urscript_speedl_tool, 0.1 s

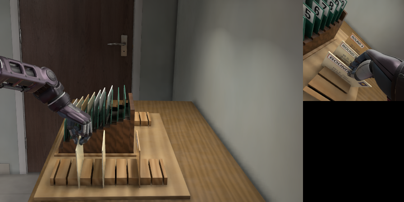R -192 398 994, 0 100 0, 100 0 9, 1, tips 13 31 104, 20 44 106, 5 44 105, -8 34 55, -18 33 50. Base. Camera 521, 1 26 96, 100 -4 0

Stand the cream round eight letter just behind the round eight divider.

speedl(in_tool([0.000, 0.000, -0.028, 0.00, 0.00, 0.00]), a=5)
rq_move(255)
set_thumb([0.000, 0.020, -0.010])
set_index([-0.001, -0.012, -0.006])
set_middle([0.001, -0.012, -0.004])
set_ring([0.000, 0.000, 0.000])
set_little([0.000, 0.000, 0.000])
set_base([0.000, 0.000, 0.00])
